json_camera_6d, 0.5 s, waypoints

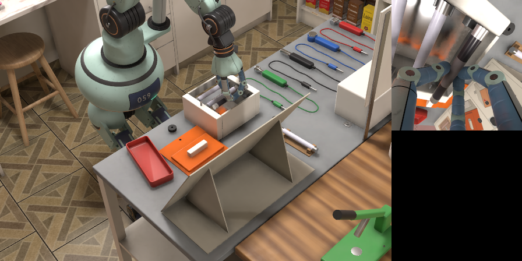R 112 -106 1751, 19 81 55, 64 32 -69, 7, tips 0 -18 146, 5 7 143, -5 6 143. Base. Camera 1218, -7 -74 -67
{"arm": {"position": [0.112, -0.106, 1.751], "rotation": [0.742, -0.484, 0.464, 0.644, 0.323, -0.694], "gripper": 0.007, "thumb": [0.000, -0.018, 0.146], "index": [0.005, 0.007, 0.143], "middle": [-0.005, 0.006, 0.143]}, "base": [0.000, 0.000, 0.000]}

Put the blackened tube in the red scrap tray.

{"arm": {"position": [0.109, -0.127, 1.731], "rotation": [0.751, -0.478, 0.456, 0.634, 0.330, -0.699], "gripper": 0.035, "thumb": [0.000, 0.015, 0.124], "index": [-0.026, -0.015, 0.111], "middle": [0.026, -0.015, 0.111]}, "base": [0.000, 0.000, 0.000]}
